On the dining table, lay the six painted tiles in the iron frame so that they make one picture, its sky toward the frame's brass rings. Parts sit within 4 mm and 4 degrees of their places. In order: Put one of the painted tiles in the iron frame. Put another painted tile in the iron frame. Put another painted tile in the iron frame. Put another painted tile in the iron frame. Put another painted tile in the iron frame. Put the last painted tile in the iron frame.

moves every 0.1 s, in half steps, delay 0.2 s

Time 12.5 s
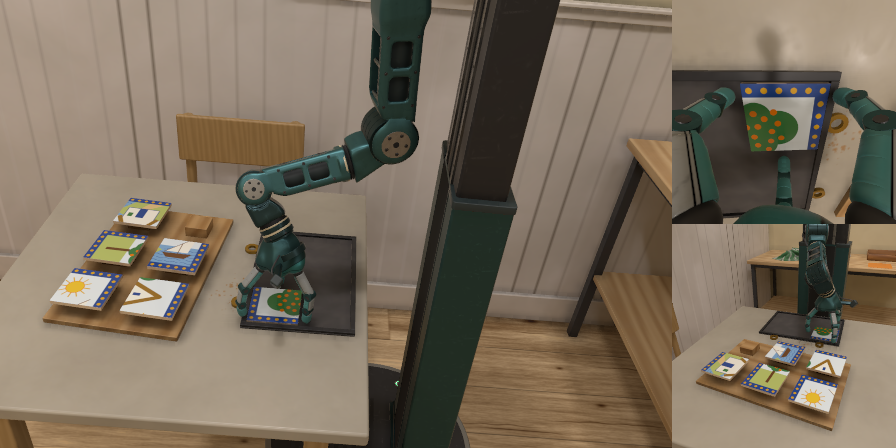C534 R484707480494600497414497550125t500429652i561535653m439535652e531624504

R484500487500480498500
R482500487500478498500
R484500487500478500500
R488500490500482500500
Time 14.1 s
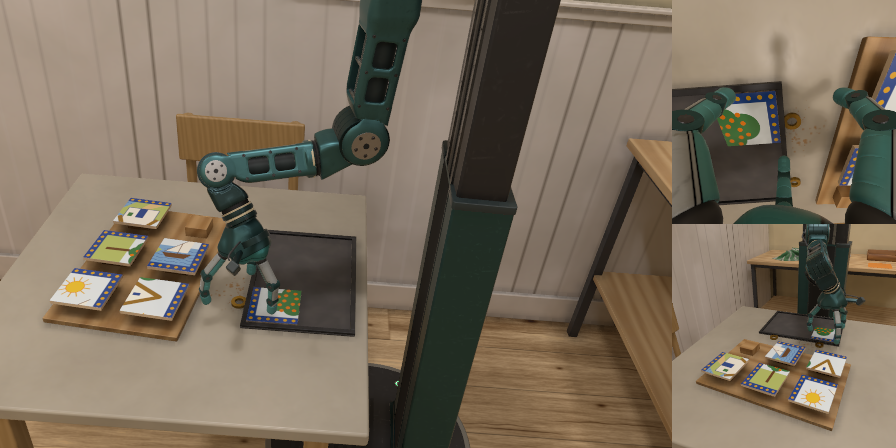C534 R459695475497600498434500575125t500429653i561535653m439535653e514623500

R370494489501598496500
R382500491501590496500
R402504493500574498500
R438506495500548500500
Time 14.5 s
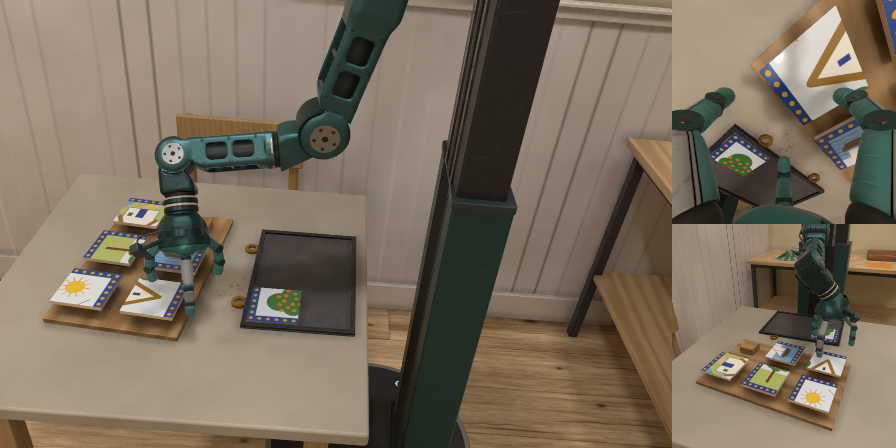C534 R433694473501600500494500600125t500429653i561535653m439535653e497620499

R468506498502526502500
R490506500
R498506500
R500506500
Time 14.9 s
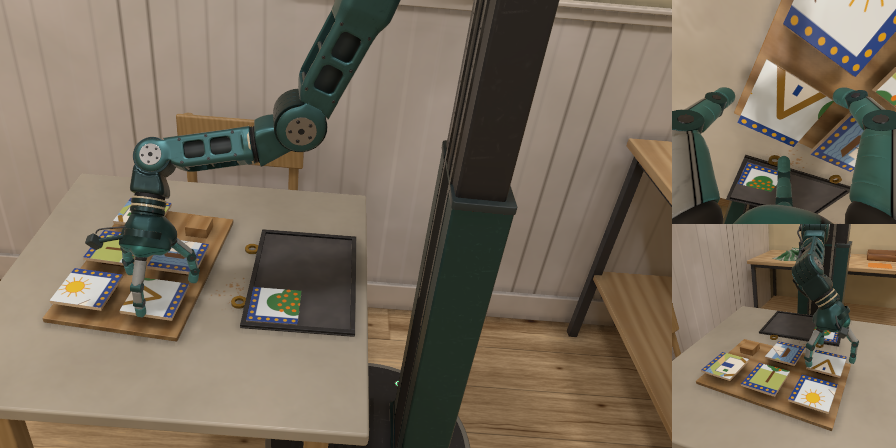C534 R427695473501600500511500599125t500429653i561535653m439535653e491617498

hold
R500504500
hold
hold
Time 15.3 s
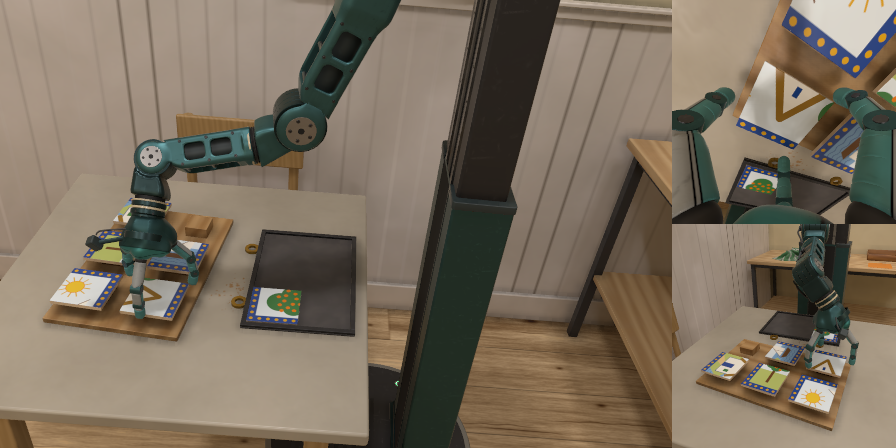C534 R427696473500600500511500599125t500429653i561535653m439535653e491617498

hold
R502510502
R501520504
R499522504
R498518502
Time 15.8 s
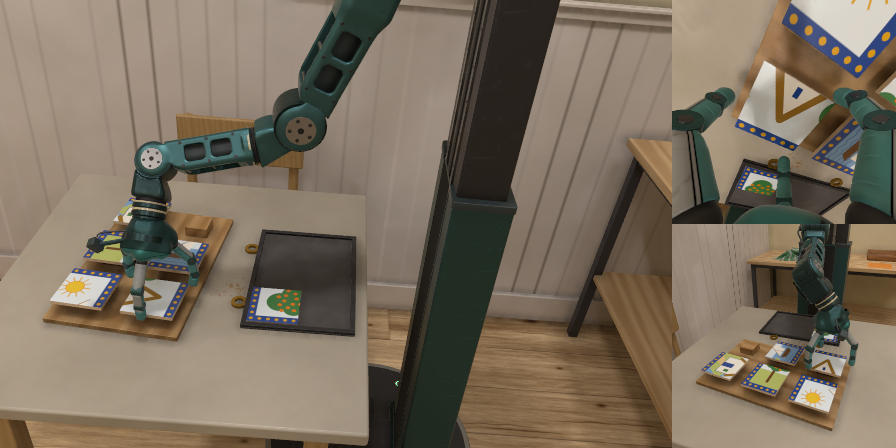C534 R427699473500600500511500599125t500429653i561535653m439535653e490617498

R500512500
R502508500t500503500i498499500m502499500
Rt500508500i493496500m506496500
R500502500t500512500i490494500m510495500
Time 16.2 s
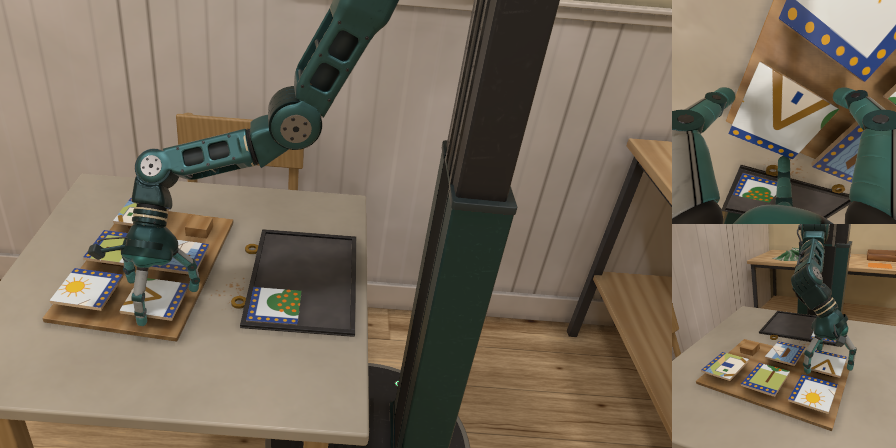C534 R427701473500600500511500599123t500430653i560535652m440535653e489616498

Rt500502500i498499500m501500500
Rt500501500i494497501m505497501
Rt500505500i487493501m512493501
Rt500511501i482490501m518490501
Rt500510500
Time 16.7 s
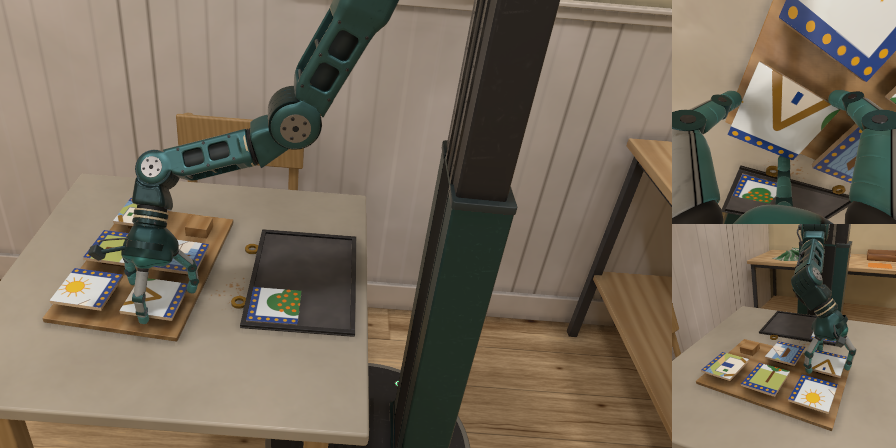C534 R427701473500600500511500599113t500436653i556532653m443533653e488616498

Ri483490500
R500498500t500508500m517490500
R500488500
R500474500
R500470500500494502500
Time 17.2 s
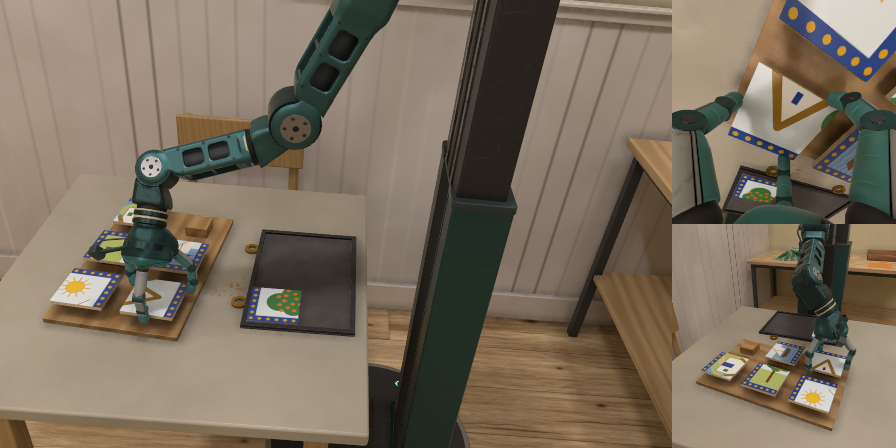C534 R427700473500600500511500599109t500439653i555532653m444532653e489616498

R502474502500486502500m517491500
R499480506499464506500
R496482511498440510500m517491500
R495486515500416512500i483491500m517491500
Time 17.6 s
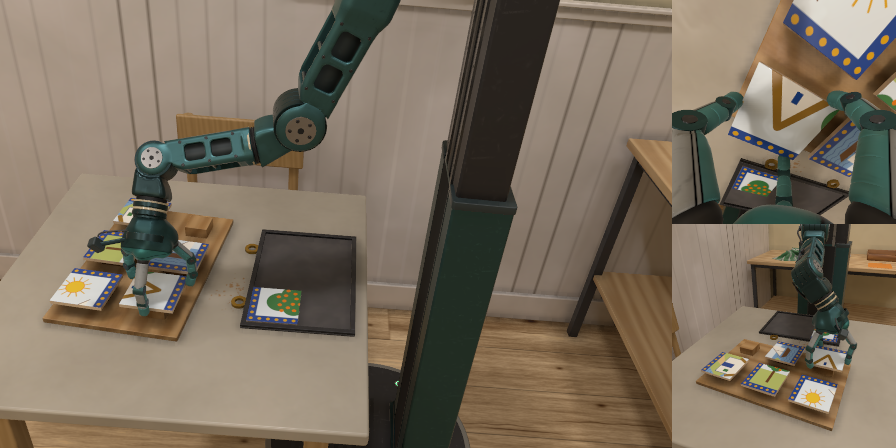C534 R427696473499600500504500600109t500439653i555532653m444532653e490617498

R495490517503402515500i483491500m517491500
R496490520507396516500i483491500m517491500
R500490522510396514500i483491500m517491500
R504492525512396512500i483491500m517491500
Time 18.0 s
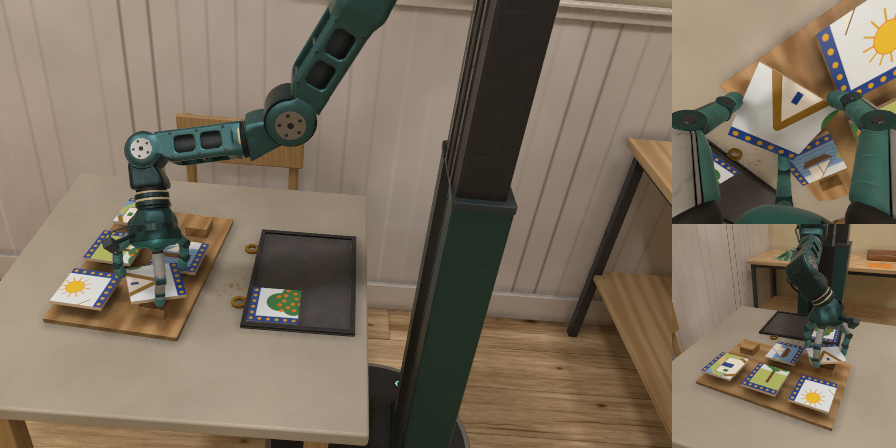C534 R426693477489599497445496583109t500439653i555532653m444532653e484614498

R507494528514396513500i483491500m517491500
R513494531518396511500i482491500m517491500
R520496536521396510500i482491500m517491500
R535498541521398506500i482491500m517491500
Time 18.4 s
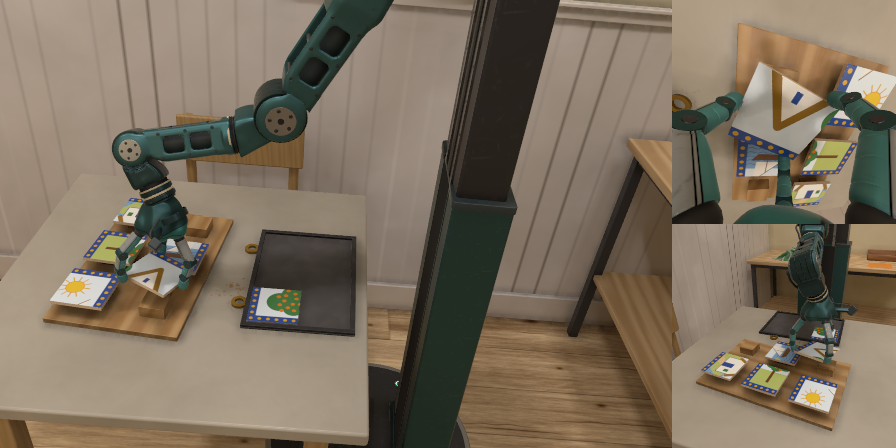C534 R427692482482598495404484523109t500439653i555532653m444532653e484614497

R557500545522398504500i482491500m518492500
R583502547522402502500i482491500m518492500
R605504547521408498500i482491500m518492500
R620506546517418495500i482492500m518492500
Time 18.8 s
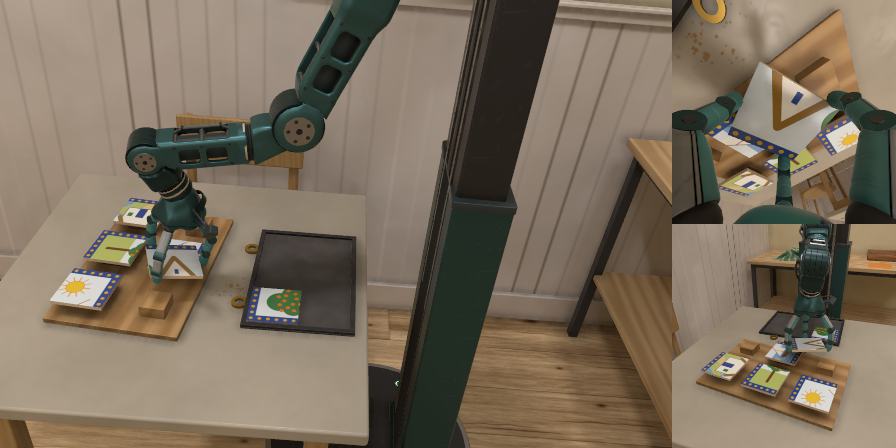C534 R435691491482598495415482450109t500439653i555532653m444532653e498620497

R627510541513424494500i482492500m518492500
R626524535511430494500i482492500m518492500
R621536530510436492500i482492500m518492500
R608542523505444493500i482492500m518492500
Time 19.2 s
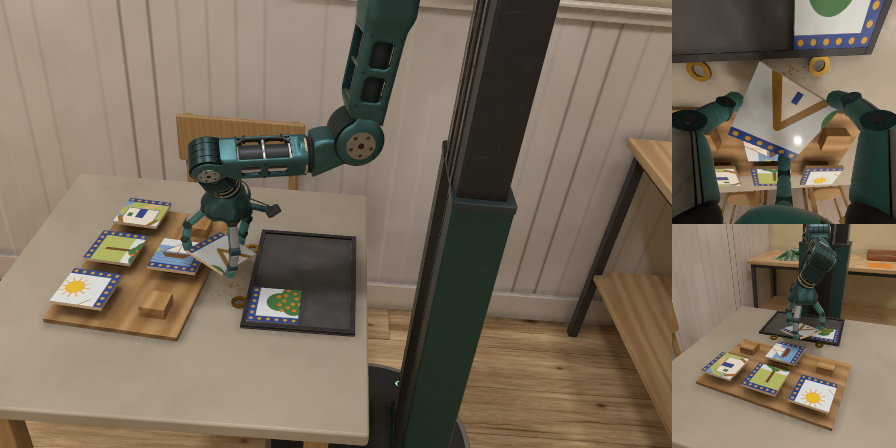C534 R460693500488599496457492410109t500439653i555532653m444532653e526624503

R588542518503454494500i482492500m518492500
R557530510503470496500i482492500m518492500
R532516506502484498500i482492500m518492500
R512506500i482492500m518492500
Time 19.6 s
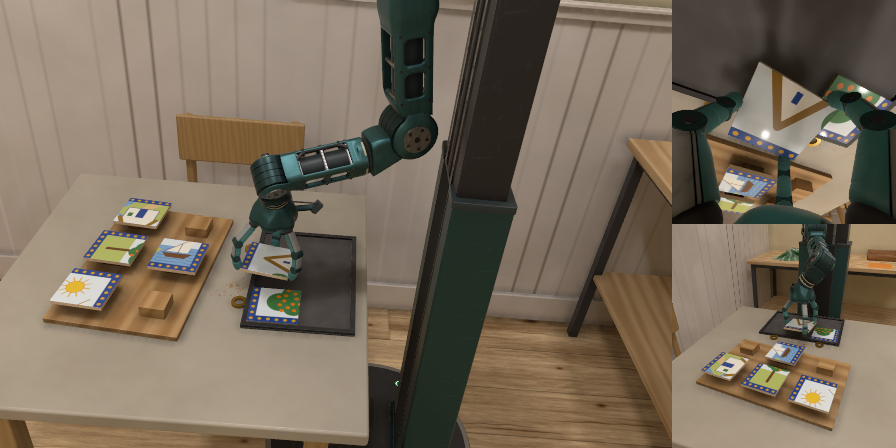C534 R481702504494600497494497400109t500439653i555532653m444532653e543621509

R502504498500498500500i482492500m518492500
R498504500i482492500m518492500
R500504500i482492500m518492500
Ri482492500m518493500
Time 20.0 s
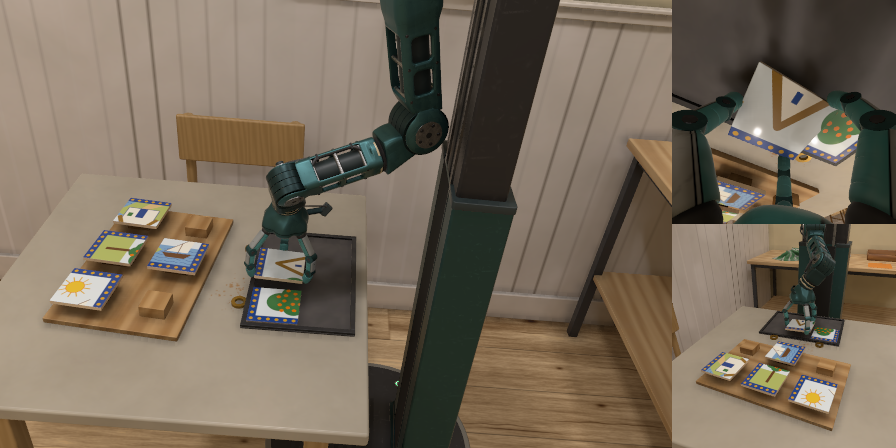C534 R484703505494600497499497400109t500439653i555532653m444532653e544621510

R500500500i482492500m518493500
Ri482492500m518493500
Ri482492500m518493500
R500500500i482493500m518493500
R504506501i482493500m518493500
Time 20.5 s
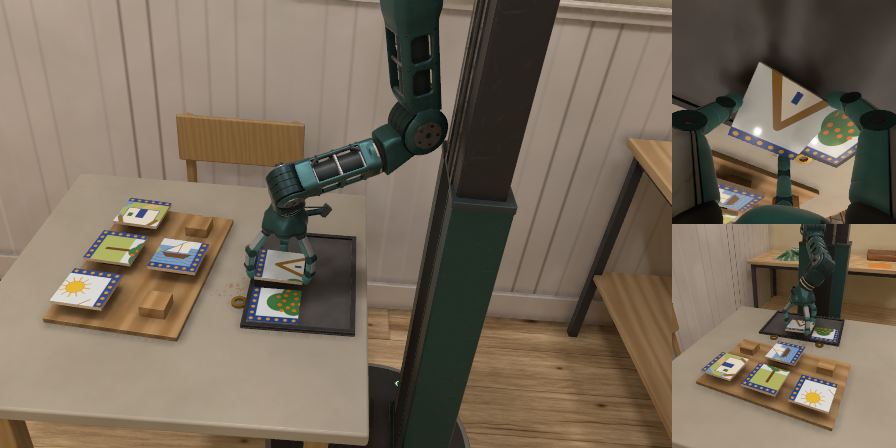C534 R484704505494600497498497400109t500439653i555532653m444532653e544621509

R506512501i482493500m518493500
R504516501i482493500m518493500
R500516500t500506500i486495500m514495500
R500510500t500502500i495498500m505498500
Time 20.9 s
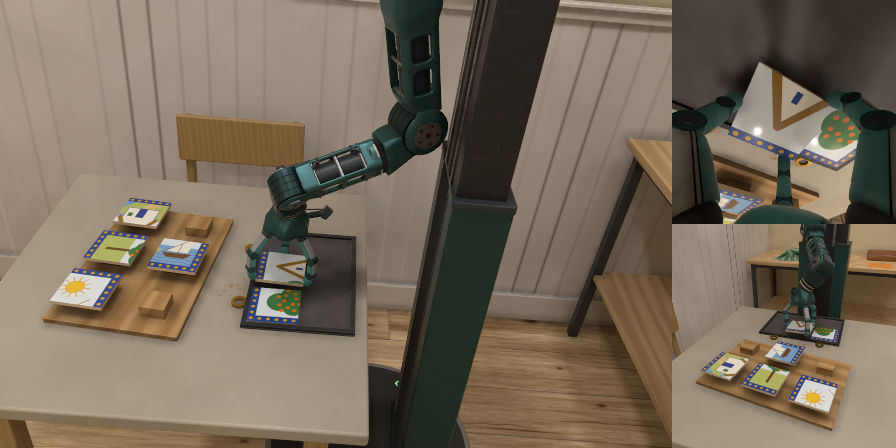C534 R485707505494600497498497400109t500439653i555532653m444532653e544621509

Rt500499500i501500500m499500500
Ri501501500m499501500
Rt500498500i501501500m499501500
Rt500496500i502501500m498501500
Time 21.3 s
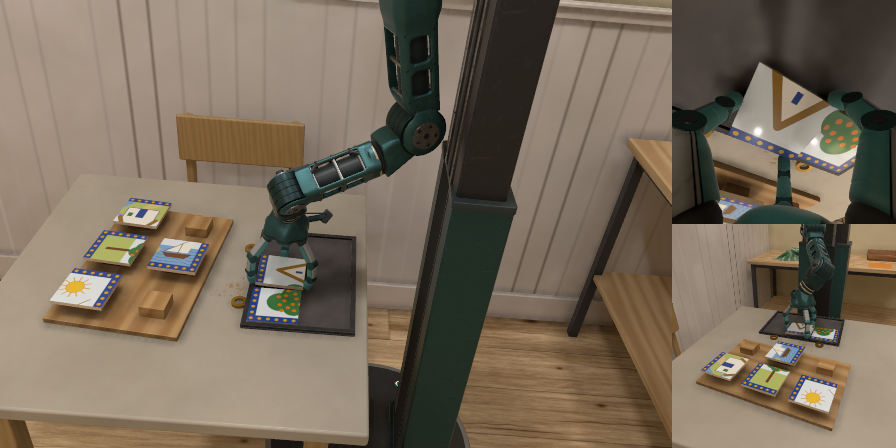C534 R484707505494600497498497400112t500438653i557533653m443533653e544621509

Rt500492500i504502500m496502500
hold
Rt500495499i503502500
hold
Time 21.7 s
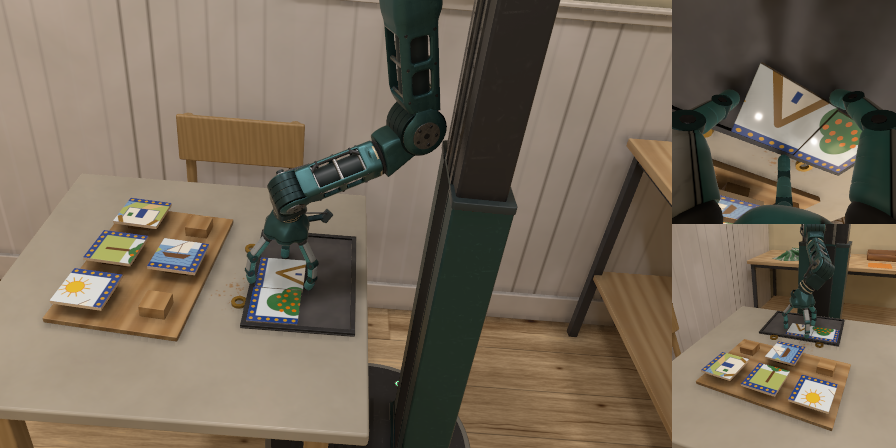C534 R484707505494600497498497400121t500431653i559534653m440535653e544621509

hold
hold
R498500500
R494500497500494498500
R489500492500486498500
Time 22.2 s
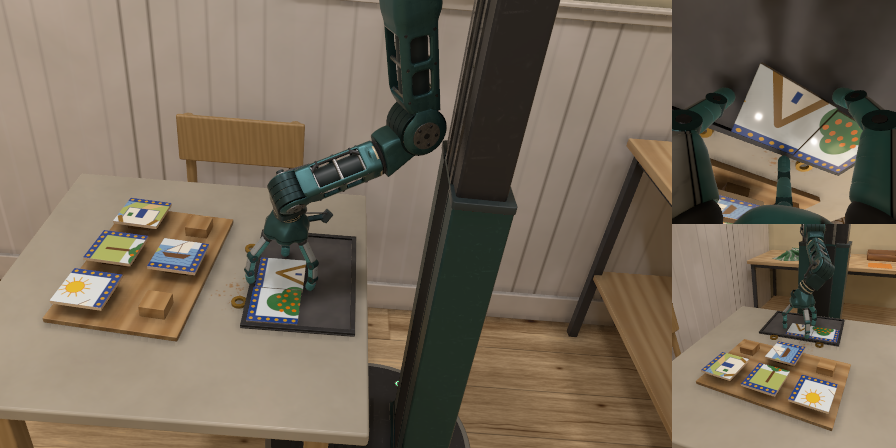C534 R484707505494600497498497400124t500429652i561535653m439535653e544621509

R484500487500478500500
R482500487500476500500
R484500489500478500500
R486498489500482500500
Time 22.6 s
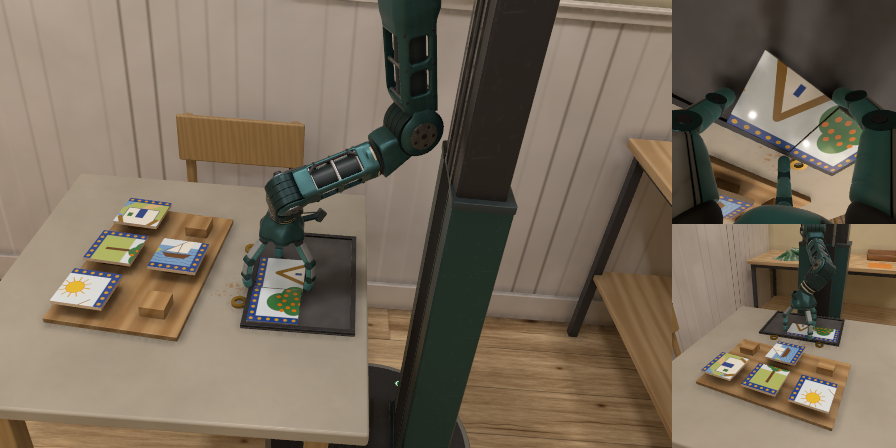C534 R482708503496600497512497401125t500429652i561535653m439535653e542622509

R491498492500488500500
R494500497
Rt500502501i498499500
Rt500503501
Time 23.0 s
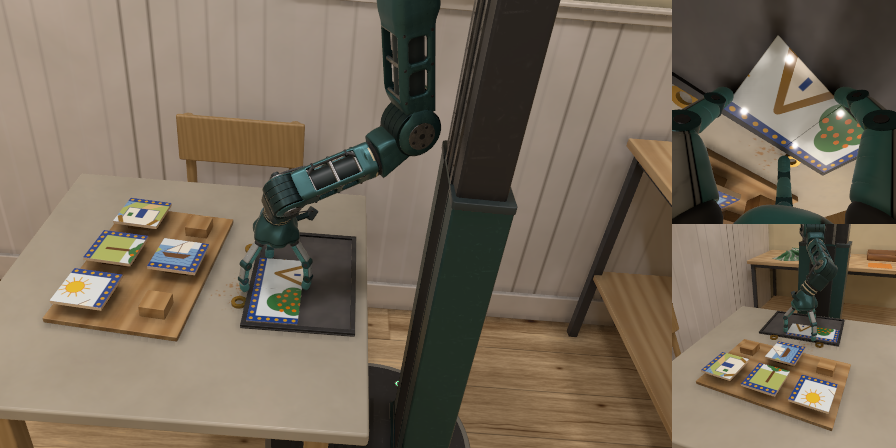C534 R480707501496600497521498402127t500428652i563536652m439535653e541622509

R498498500
R498488500i497498500
R498476498t500503500
R492472497500498500500
R479472494500494500500t500499500i500500501
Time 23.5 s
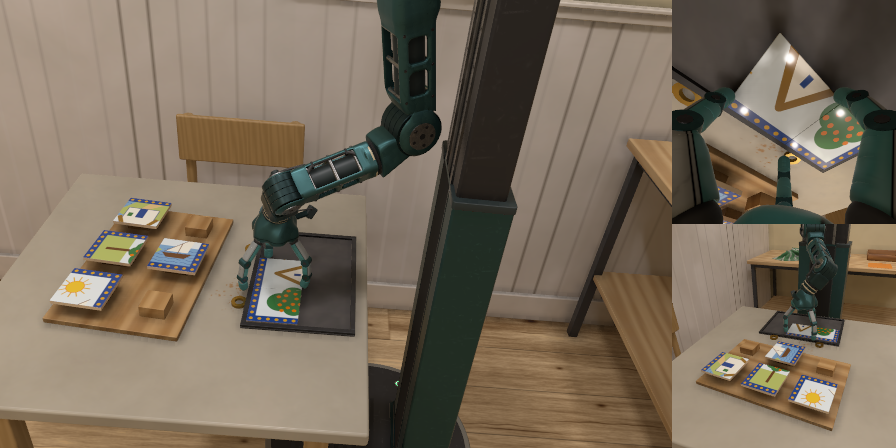C534 R479704501496600496521497402123t500431653i560535652m439535653e542622510

R451464487500488500500
R425456478502482500500
R402458470502476498500i501500500
R390466468502474498500
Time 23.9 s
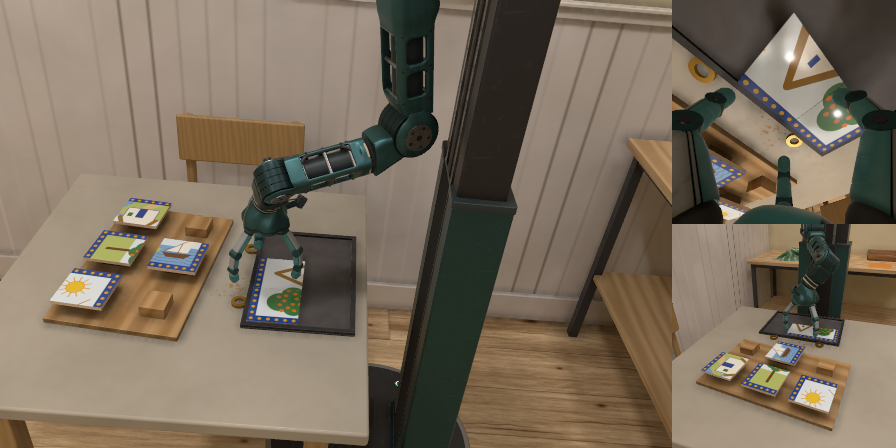C534 R470697499496600496528498404124t500429653i561535653m439535653e537623507

R386470467502474498500
R384470467502472500500
R384466465502472500500
R386460466502472500500
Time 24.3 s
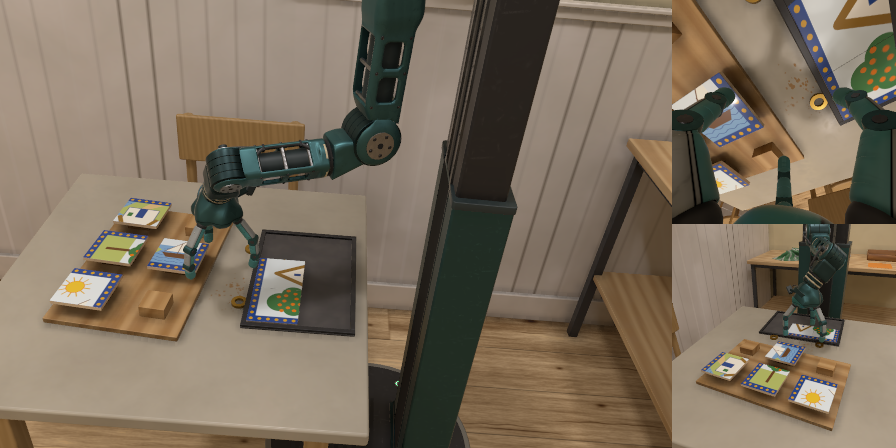C534 R447691492498600497546499411125t500429653i561535653m439535653e518624500

R386458466502472500500
R386460467502472500500
R386460467502474500500
R386460467502474500500
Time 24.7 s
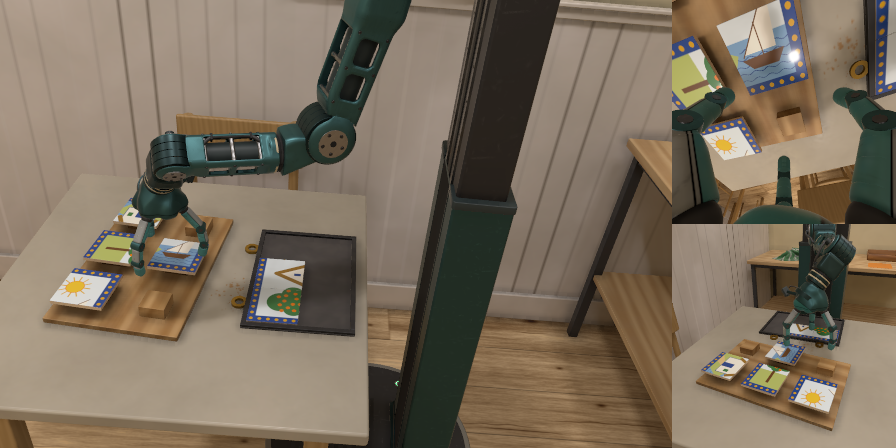C534 R423682485499600499564500423125t500429653i561535653m439535653e497619493

R390460468502474500500
R398462470500474500500
R423472476500480500500
R450482485500488500500
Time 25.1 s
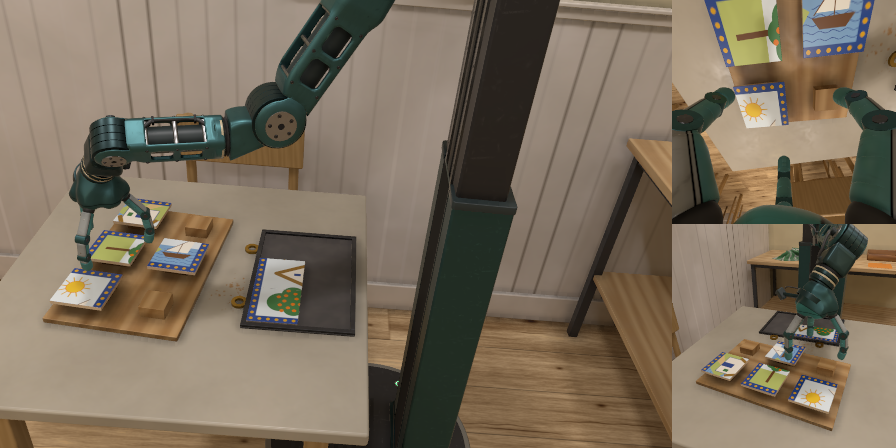C534 R400674478500600500577500436125t500429653i561535653m439535653e476608487

R477492494
hold
R500498500500500502500
R502500500
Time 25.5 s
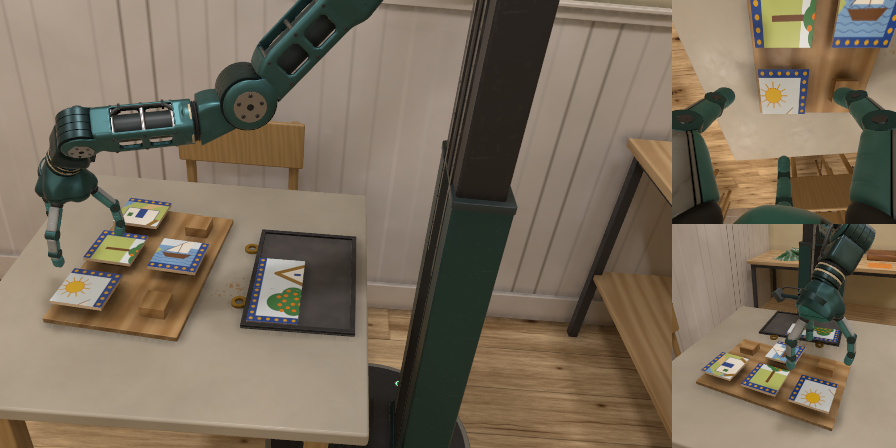C534 R393672476500600500580500440125t500429653i561535653m439535653e469602485

hold
hold
R498508500e498508500
R500522500e498522500
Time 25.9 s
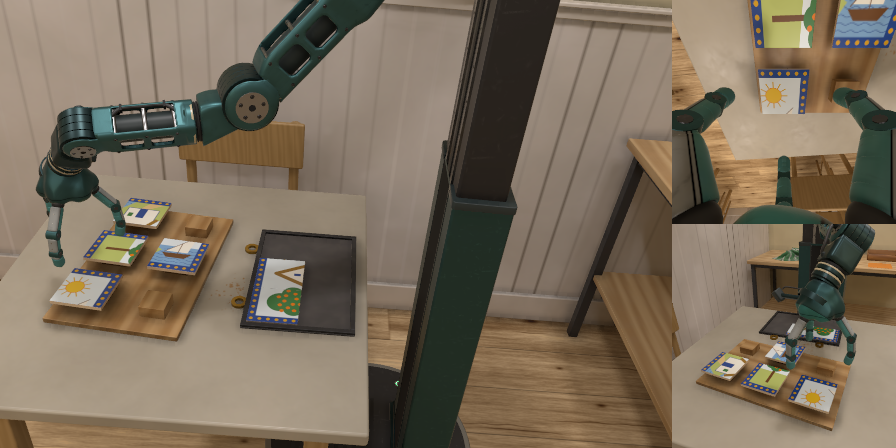C534 R393672476500600500580500441125t500429653i561535653m439535653e470603485

R500538500e498536500
R500552500e498540500
R500552500e498542500
R500546500e498542500
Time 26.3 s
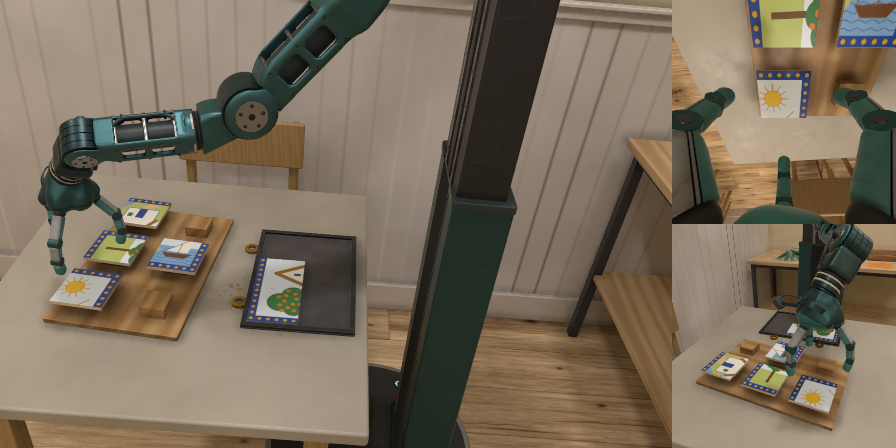C534 R393681476500600500580500441125t500429653i561535653m439535653e469609485

R500540500e500542500
R500540500e500542500
R500542500e500542500
R500542500e500542500
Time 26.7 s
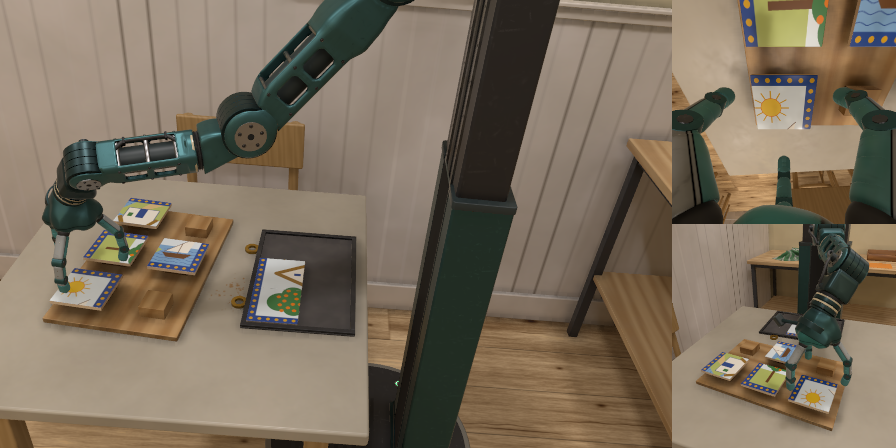C534 R393689476500600500580500441125t500429653i561535653m439535653e469617485

R500536500e502544500
R500522500e504538501
hold
hold
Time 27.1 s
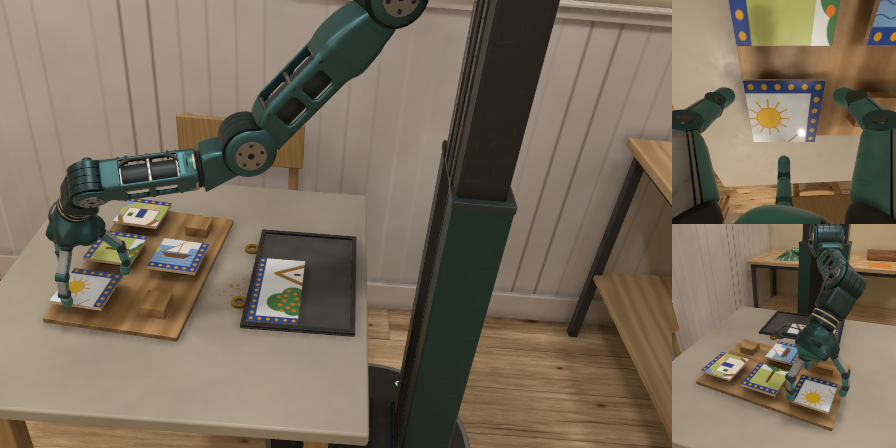C534 R393696476500600500580500441125t500429653i561535653m439535653e470626485

hold
hold
hold
R502510502
R503520505
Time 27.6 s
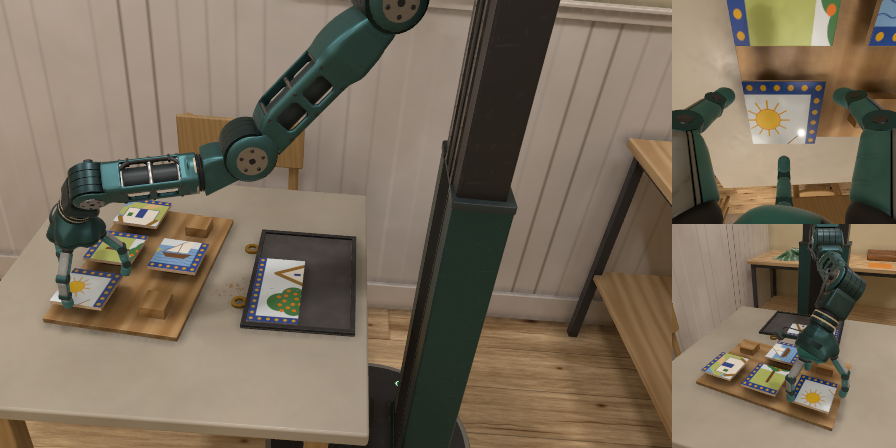C534 R393696476500600500580500441125t500429653i561535653m439535653e470627485

R503524505
R500520502
R498512500
R500506500t500503500i498499500m501499500
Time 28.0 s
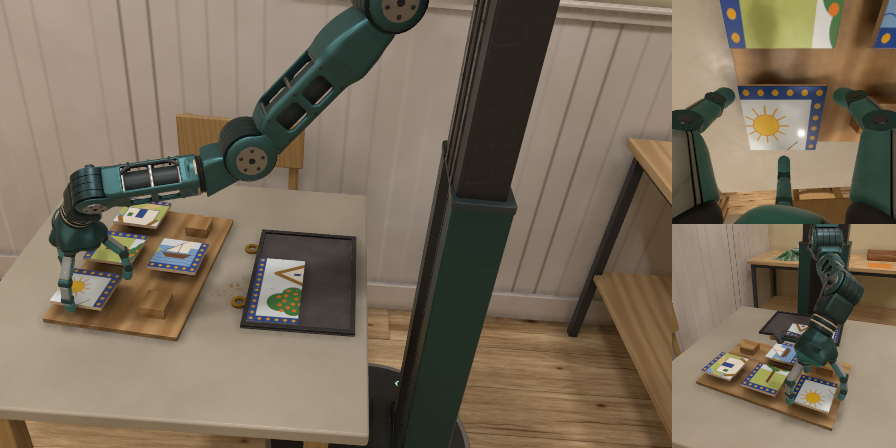C534 R394700477500600500580500441125t500429653i561535653m439535653e469626485

R500504500t500509500i493496500m506497500
Rt500512500i490494500m509495500
Rt500507500i496498500m504498500
Rt500500501i497498501m502499501
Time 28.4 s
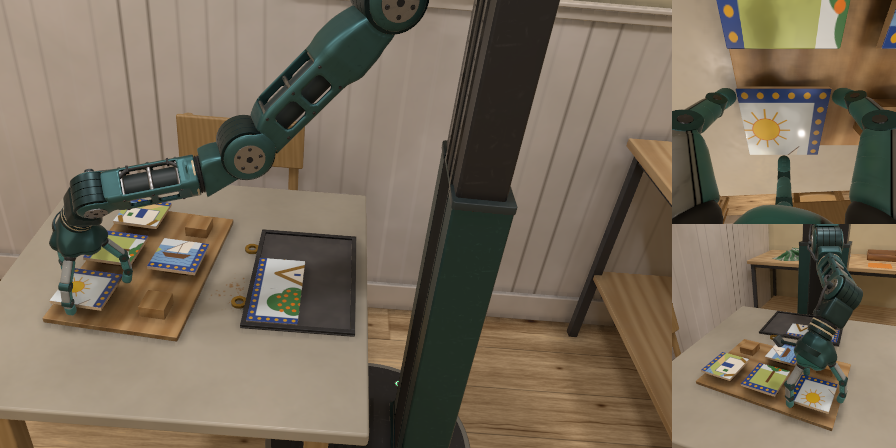C534 R393701477500600500580500441116t500434653i558533653m442533653e469626485

Rt500505501i489494501m508496501
Rt500511501i482490501m515491501
hold
R500502500t500515499i480489499m516491499
hold
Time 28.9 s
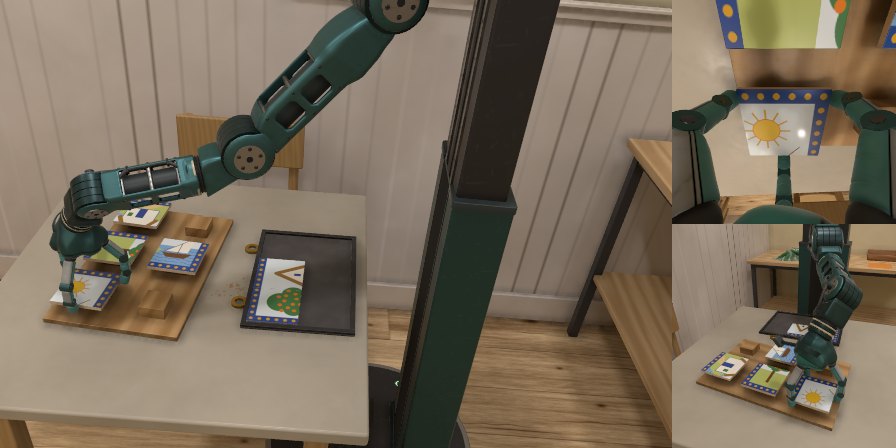C534 R393701477500600500580500441109t500436653i555532653m448530654e469626485

R500500500
R502488500t500515500
R502474500
R502470502500504500500
R503474505500514502500
R510478514499538506500
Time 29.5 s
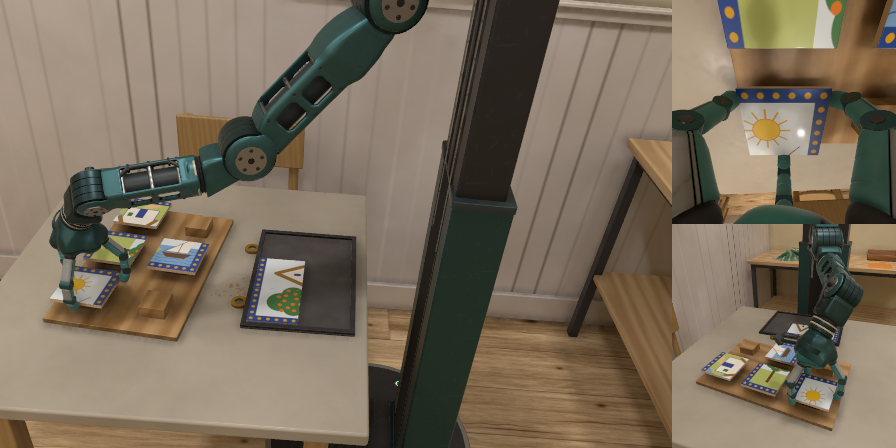C534 R394698477500600500580500440109t500436653i555532653m448530653e470627485

R517482521497562508500
R521488528494584509500
R522492534492598509500i482488499m514491499
R518492538490604508500i482488499m514491499
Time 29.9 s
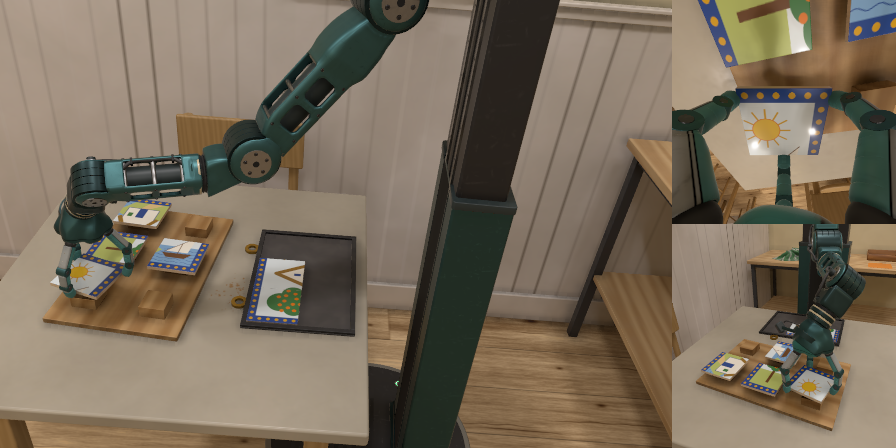C534 R396694480495600499557501418108t500436653i555532653m448530653e471628486

R513492539490606508500i482488499m514491499
R505492540486604510500i482487499m514491499
R499490542484604511500i482487499m514491499
R494488546481604513500i482487500m514491499
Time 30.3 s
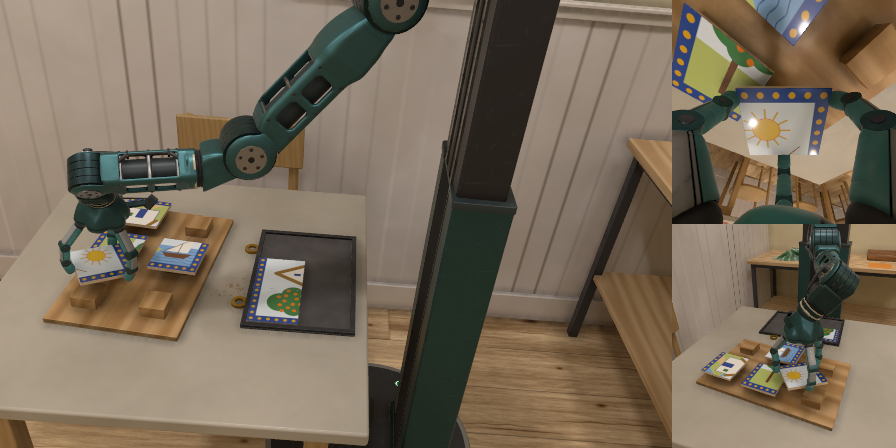C534 R399693488487599498486496401108t500436653i555532653m448530653e467625488

R488486547479604515500i482487500m513491499
R485488552475602514500i482487499m513491499
R482486558473600515500i482487499m513491499
R483488564473600515500i482487500m513491500
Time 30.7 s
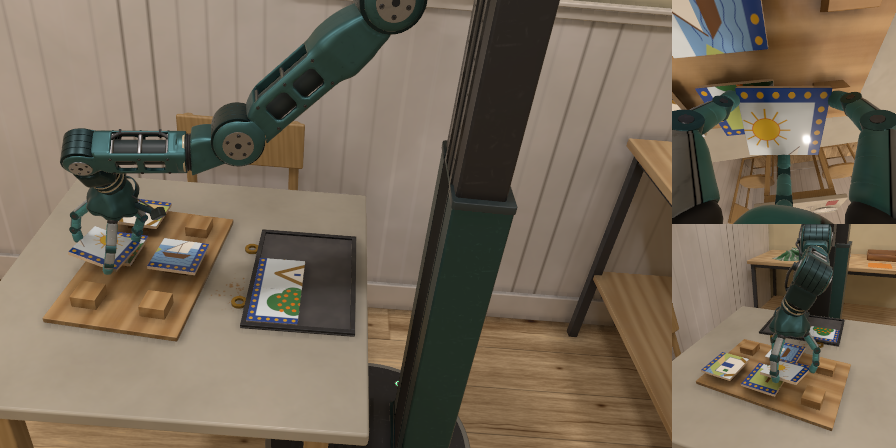C534 R397690497475597499424479439108t500436653i555532653m449530653e463623496

R490490567471600515500i483486500m513491500
R505492574467598514500i483486500m513491500
R525492578467598514500i483486499m513491499
R553492579467596516500i483486499m513491499
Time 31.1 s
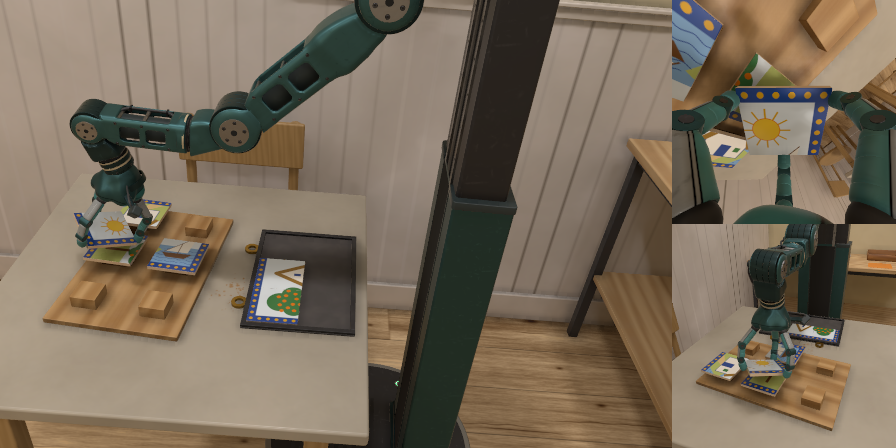C534 R394688510464593502407464510108t500436653i555532653m449530653e466625508

R578492575467592516500i483486499m513491499
R604494567469584515500i483486500m513491500
R616494555471576513500i483486500m513491500
R627500541474570508500i483485500m513491500
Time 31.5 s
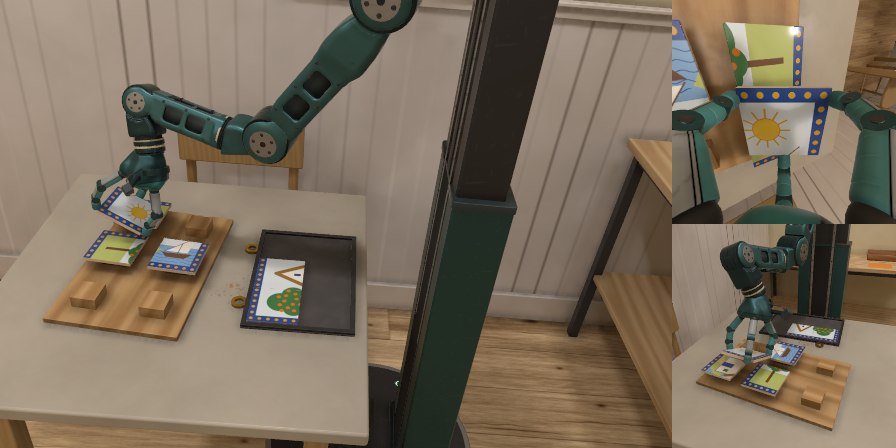C534 R406686526456590507441465573108t500436653i555532653m449530653e487638515

R629504531476564500500i483485499m513490499
R631508519477558494500i484485499m513490499
R630514513475556490500i484485499m513490499
R629524505477552484500i484485500m513490500
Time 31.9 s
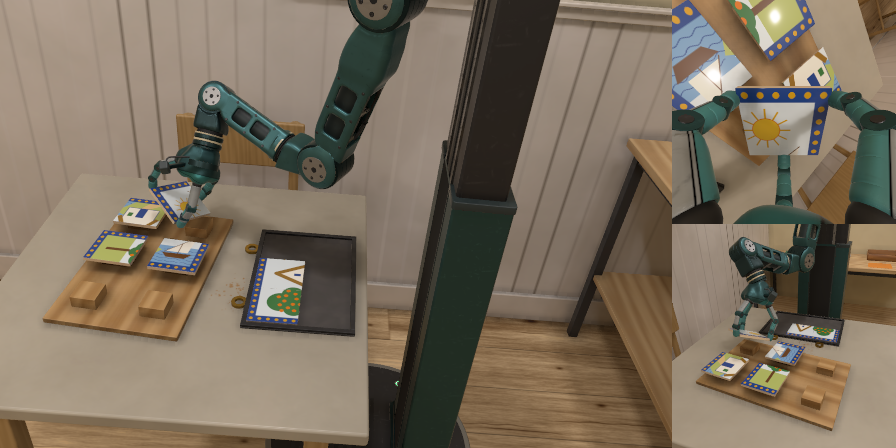C534 R433686535458590512485480597108t500436653i555532653m448530653e511647510

R626532498477550480500i484485500m512490500
R624544490478548476500i484485500m512490500
R617550484478548474500i484485500m512490500
R603548480480542474500i484484500m512490500
